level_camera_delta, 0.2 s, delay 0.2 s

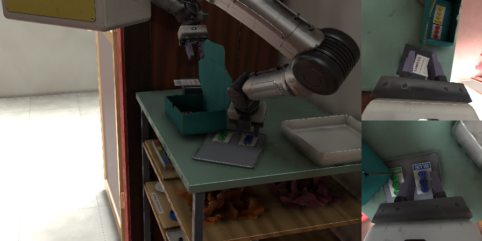R 202 517 1237, 17 84 52, 95 0 -31, 38. L 59 384 1577, 18 76 -63, -97 1 -26, 31. Base. Camera 563, 0 37 93, 100 -1 0

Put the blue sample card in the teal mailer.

R502515504500500500500 L500500500 B500500500
